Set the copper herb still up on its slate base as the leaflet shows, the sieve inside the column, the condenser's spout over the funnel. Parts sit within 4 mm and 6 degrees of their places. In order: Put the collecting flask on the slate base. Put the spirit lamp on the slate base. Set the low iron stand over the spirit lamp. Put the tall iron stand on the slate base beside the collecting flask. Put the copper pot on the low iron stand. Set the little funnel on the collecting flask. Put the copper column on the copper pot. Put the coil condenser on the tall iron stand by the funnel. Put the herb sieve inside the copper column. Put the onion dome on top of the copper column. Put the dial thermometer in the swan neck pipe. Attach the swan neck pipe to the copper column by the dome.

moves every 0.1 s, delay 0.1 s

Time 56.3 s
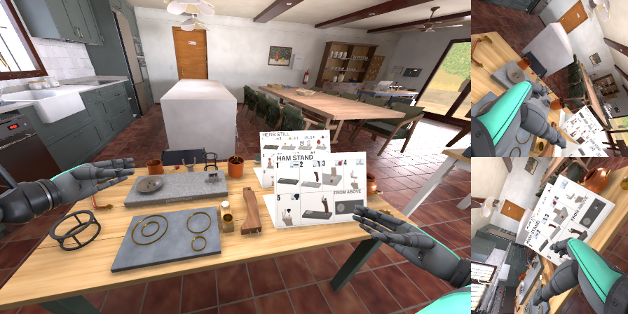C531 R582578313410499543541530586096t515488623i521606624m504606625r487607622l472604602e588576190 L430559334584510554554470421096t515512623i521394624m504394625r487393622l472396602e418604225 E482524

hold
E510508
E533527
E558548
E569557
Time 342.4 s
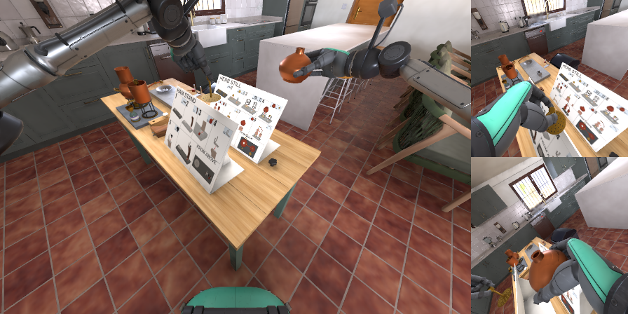C546 R544536384407533516517498599095t514490623i521602625m504598626r488597622l472597606e613540273 L475539378541588524549501413004t516467624i516441626m507455563r490457556l478458551e411526291 E500538

B499558499
B499555499
B499549500
B499540500
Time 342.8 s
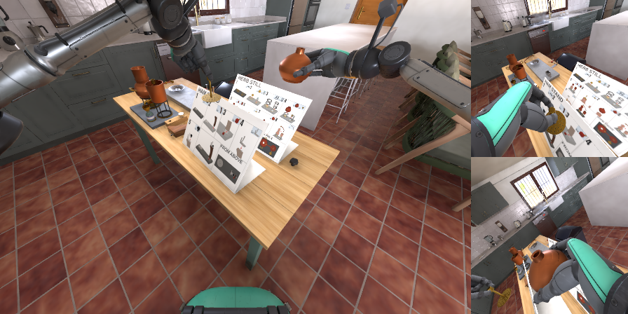C546 R544536384407533516517498599094t514490624i520602625m504598627r488597622l472597606e613540273 L475539378542588524548501413004t516467624i516441626m507455563r490457556l478458551e411526290 E500538

B499529500
B500516500
B501507500
B505506500
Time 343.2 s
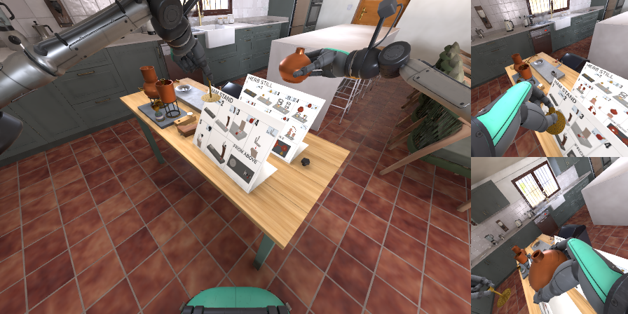C546 R544535384407533517517498599094t514490624i520602625m504598627r488597622l472597606e611540273 L475539378542587524548501413004t516467624i516441626m507455563r490457556l478458551e409526290 E500538

B511511500
B517517500
B522523501
B526528501
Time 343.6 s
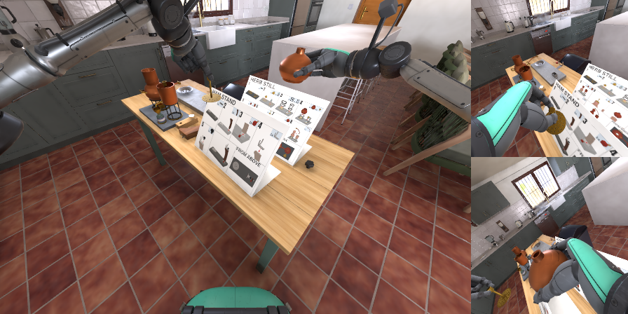C546 R544536384407533517517498599094t514490624i520602625m504598627r488597622l472597606e611540272 L475539378541588524548501413004t516467624i516441626m507455563r490457556l478458551e408526290 E500538

B530532500
B533536499
B536538500
B537539500
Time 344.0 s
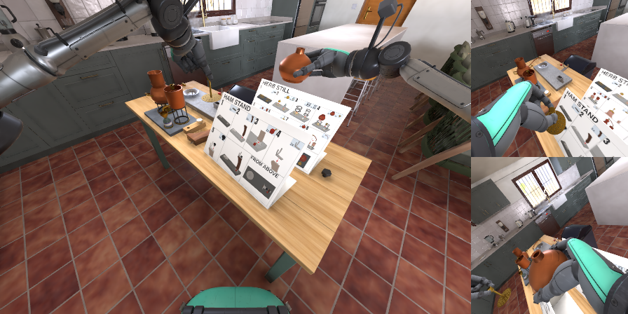C546 R544536384407533517517498599094t514490624i520602625m504598627r488597622l472597606e611540271 L475539378541588524548501413004t516467624i516441626m507455563r490457556l478458551e409526289 E500538

B537539500
B535538500
B532535500
B529531500
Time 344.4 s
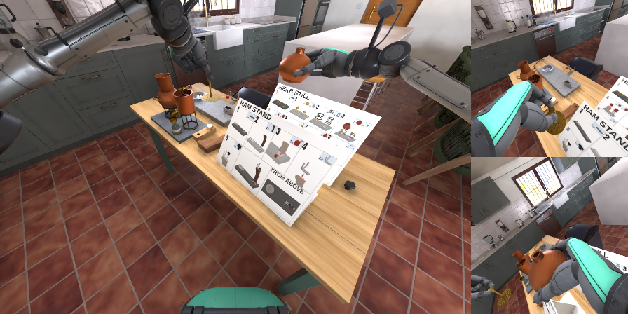C546 R544536384407533516517499599094t514490624i520602625m504598627r488597622l472597606e612540271 L475539378542588524548501413004t516467624i516441626m507455563r490457556l478458551e410526288 E500538

B526527500
B521522500
B515516500
Rt500524504i497486503m503484499 B509510501
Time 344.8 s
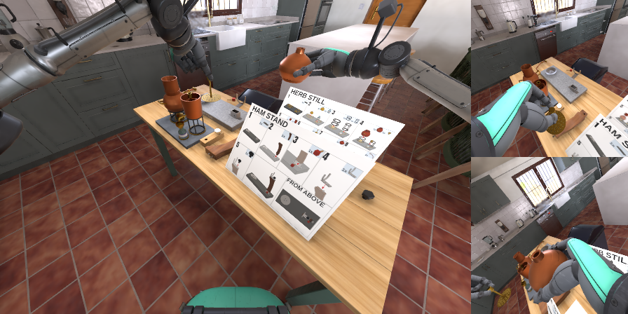C546 R544536384407533516517499599094t514490624i520602625m504598627r488597622l472597606e611540271 L475539378542588524548501413004t516467624i516441626m507455563r490457556l478458551e409526289 E500538

hold
B503502500
B506504500
B510507500
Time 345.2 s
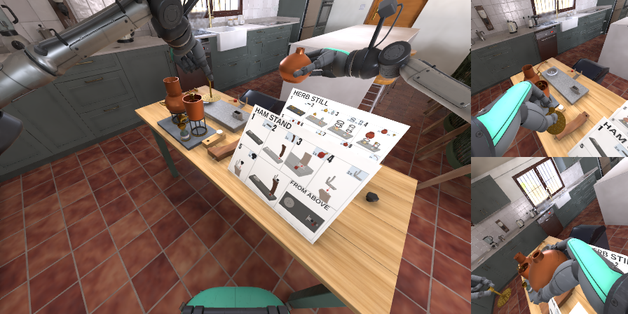C545 R544535384407533517517498599095t514490623i520602625m504598627r488597622l472597606e610540273 L475538378541588524548501412004t516467624i516441626m507455563r490457556l478458551e407527291 E500538

B513509500
B517512500
B520515500
B523517500
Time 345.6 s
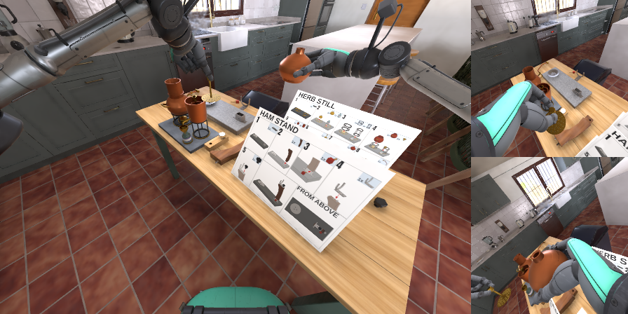C546 R544536384407533517517498599095t514490623i520602625m504598627r488597622l472597606e611540272 L475539378541588524548501413004t516467624i516441626m507455563r490457556l478458551e408526289 E500538

B526518500
B529520500
B531523501
B534525501
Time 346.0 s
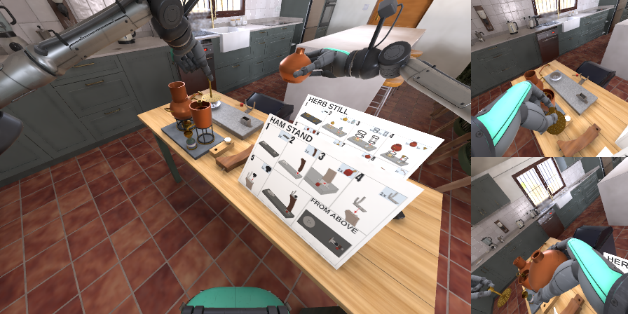C546 R544536384407533517517498599095t514490623i520602625m504598627r488597622l472597606e611540271 L475539378541588524548501413004t516467624i516441626m507455563r490457556l478458551e408526289 E500538

B536526500
B537526500
B538527501
B539528501
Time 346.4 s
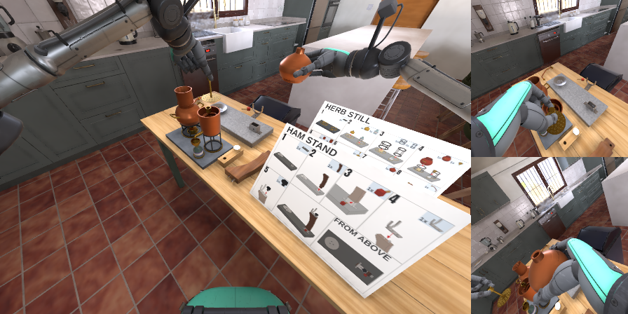C546 R544536384407533517517498599095t514490623i520602625m504598627r488597622l472597606e611540271 L475539378542588524548501413004t516467624i516441626m507455563r490457556l478458551e409526288 E500538

B539528500
B539528500
B539528501
B539528501
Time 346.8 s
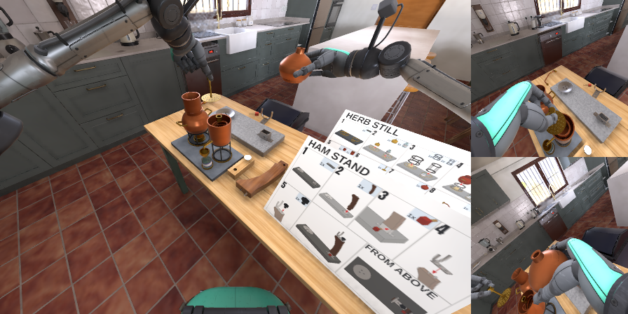C546 R544536384407533517517498599095t514490623i520602625m504598627r488597622l472597606e611540271 L475539378542588524548501413004t516467624i516441626m507455563r490457556l478458551e409526288 E500538

B538527500
B536526500
B534525500
B532523500
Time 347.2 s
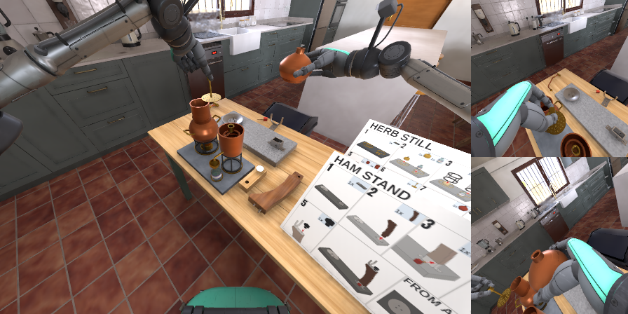C546 R544536384407533516517499599095t514490623i520602625m504598627r488597622l472597606e611540271 L475539378542588524548501413004t516467624i516441626m507455563r490457556l478458551e409526288 E500538

R500498498 B529521500
B527519501
B524517501
B521515500
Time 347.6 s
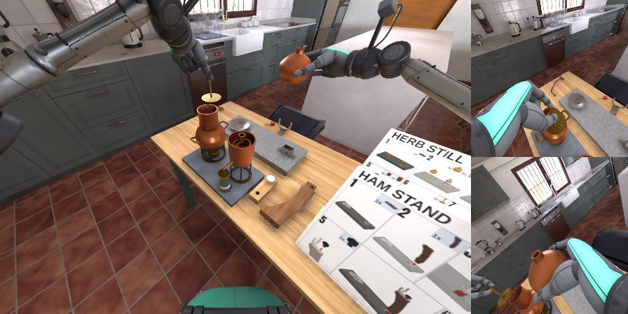C546 R544536384407533516517498599095t514490623i520602625m504598627r488597622l472597606e611540271 L475539378542588524548501413004t516467624i516441626m507455563r490457556l478458551e408526289 E500538

B517513500
B514510500
B510507500
B507505500
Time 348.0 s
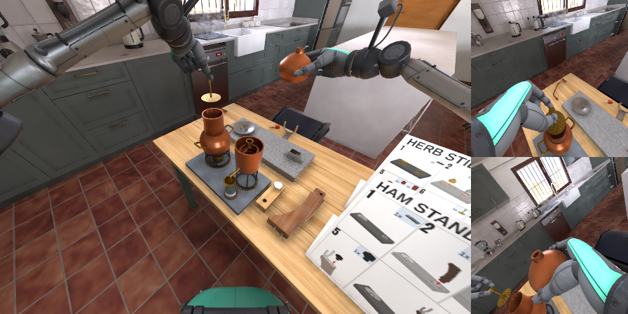C546 R544536384407533516517498599095t514490623i520602625m504598627r488597622l472597606e611540272 L475539378542588524548501413004t516467624i516441626m507455563r490457556l478458551e408526290 E500538

hold
hold
hold
hold
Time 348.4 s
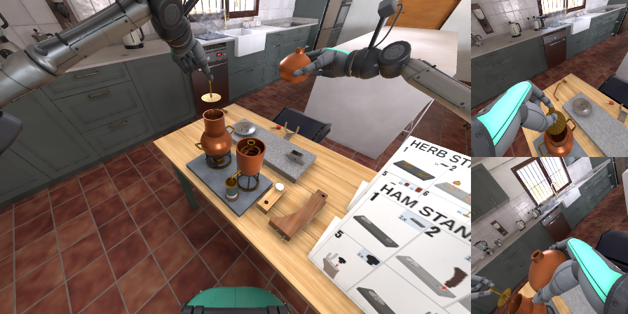C546 R544536384407533516517498599095t514490623i520602625m504598627r488597622l472597606e610540273 L475539378542588524548501413004t516467624i516441626m507455563r490457556l478458551e407526290 E500538

hold
hold
L500509498
L502518495
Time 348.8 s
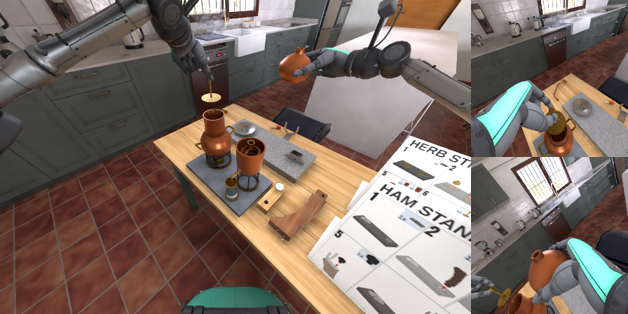C546 R544536384407533516517498599095t514490623i520602625m504598627r488597622l472597606e610540273 L475539378542588524548501413004t516467624i516441626m507455563r490457556l478458551e407526290 E500538

Ri498486503m502485499 L502523495
L501522497500500499500
L500520498
L500515499
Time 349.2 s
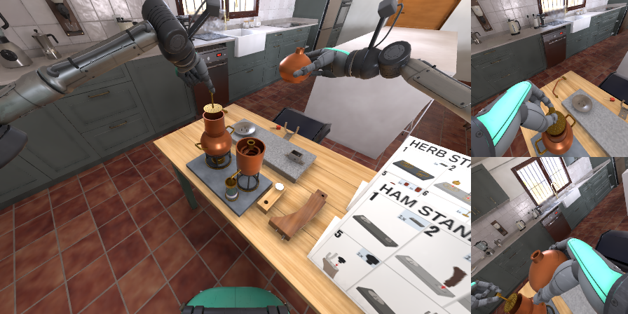C546 R544536384407533516517498599095t514489623i521602625m503597627r488597622l472597606e610540273 L476549377542587524549501413004t516467624i516441626m507455563r490457556l478458551e406531290 E500538

L500507499
L500502499
hold
hold
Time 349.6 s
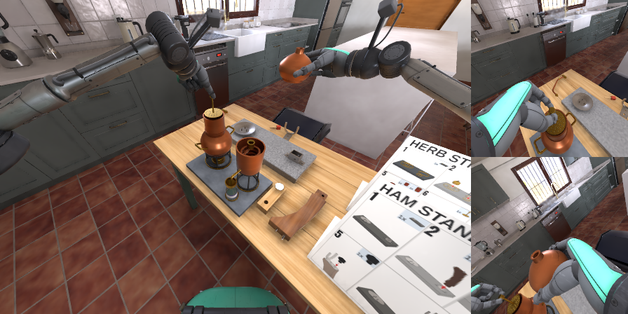C546 R544536384407533517517498599095t514489623i521602625m503597627r488597622l472597606e610540273 L476552377542587524549501413004t516467624i516441626m507455563r490457556l478458551e405533289 E500538

hold
L500500500
L500501500500500501500
L500502500
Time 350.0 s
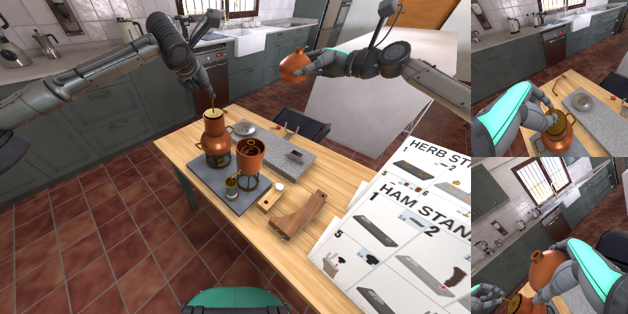C546 R544536384407533517517498599095t514489623i521602625m503597627r488597622l472597606e610540273 L476552377542588524549501413004t516467624i516441626m507455563r490457556l478458551e405533289 E500538

L500502500
L500503499
L500503499
L500503499
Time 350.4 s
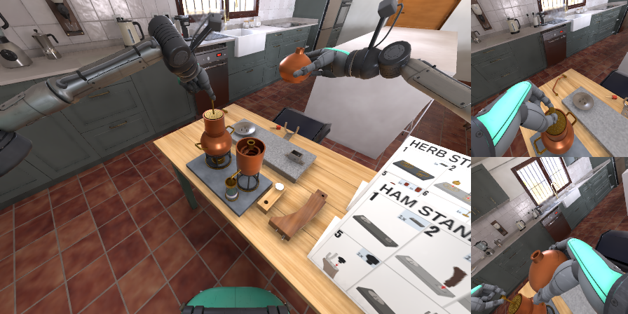C546 R544536384407533517517498599095t514489623i521602625m503597627r488597622l472597606e610540273 L476554377541588524549501413004t516467624i516441626m507455563r490457556l478458551e405533289 E500538

L500502500
L500503500
L500505499
L500505499
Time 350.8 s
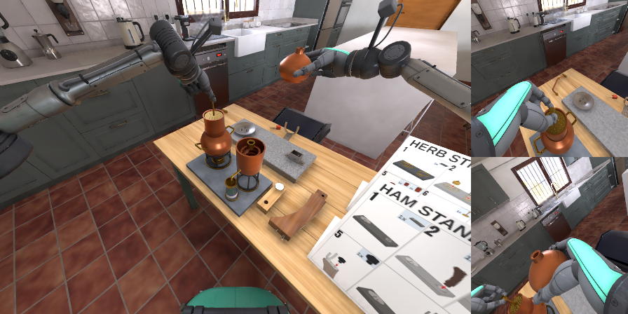C546 R544536384407533517517498599095t514489623i521602625m503597627r488597622l472597606e610540273 L476555377541588524549501413004t516467624i516441626m507455563r490457556l478458551e405534289 E500538

L499505499
L499505499e498499499
L500505499
L500505500
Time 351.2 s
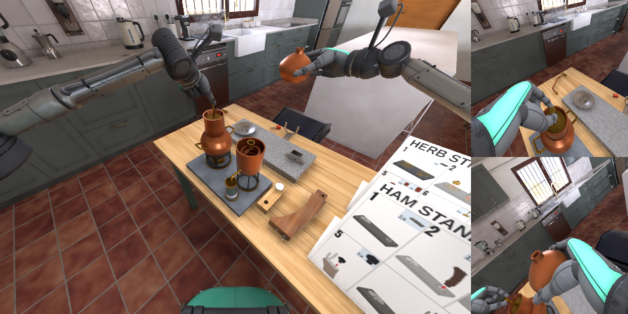C546 R544536384407533516517498599095t514489623i521602625m503597627r488597622l472597606e610540273 L476558377541588524549501413004t516467624i516441626m507455563r490457556l478458551e404535289 E500538

L500505499
L500505499
L500505499
Rt501525504i496486503 L500505499
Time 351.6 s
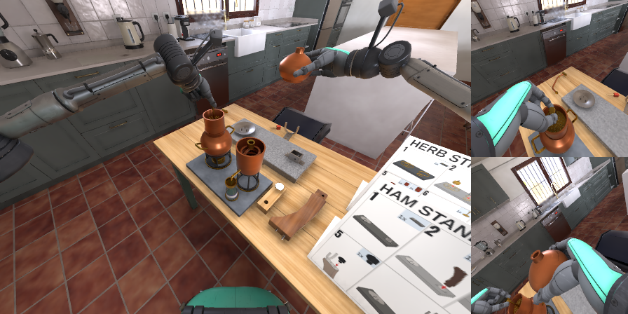C546 R544535384407533516517498599095t514489623i521602625m503597627r488597622l472597606e610540273 L476560377541588524549501413004t516467624i516441626m507455563r490457556l478458551e404535289 E500538

L500505499
L500505499
L499505500
L499505500
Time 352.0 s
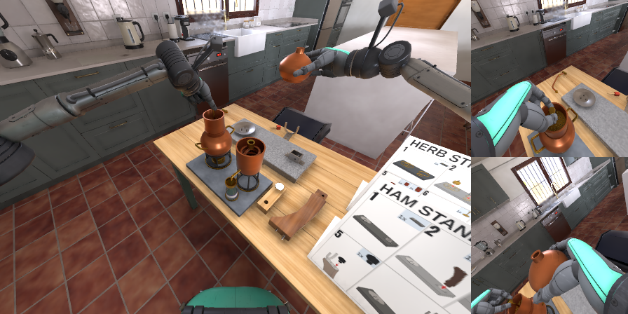C546 R544536384407533517517498599094t515490623i520602625m503597627r488597622l472597606e610540273 L476563377541588524549501413004t515467624i516441626m507455563r490457556l478458551e404537289 E500538

L500505499
L500505499
L500505499
L500505499
